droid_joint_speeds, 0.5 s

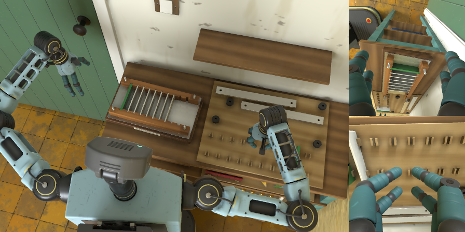R joints 112 108 -100 127 92 -102 -59, 311 -432 107, 1 1 -100, 20 98 1, 13, tips 19 -15 131, 19 15 131, -19 15 131, -19 -15 131. L joints 103 54 -88 87 -71 95 35, 512 245 186, -1 -24 -97, 100 -1 0, 112, tips 19 66 131, 19 -66 131, -19 -66 131, -19 66 131. Torso joints 577. Base. Camera -209 -183 1409, 43 5 -90, 5 -100 -3

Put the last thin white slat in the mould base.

[-0.17, 0.30, 0.02, -0.34, -0.19, 0.16, -0.66, 0.88, 0.000, 0.000, 0.000, 0.000, 0.000, 0.000, 0.000, 0.000, 0.000, 0.000, 0.000, 0.000, 0.00, 0.00, 0.00, 0.00, 0.00, 0.00, 0.00, 0.00, 0.000, 0.000, 0.000, 0.000, 0.000, 0.000, 0.000, 0.000, 0.000, 0.000, 0.000, 0.000, 0.001, 0.000, 0.000, 0.000]
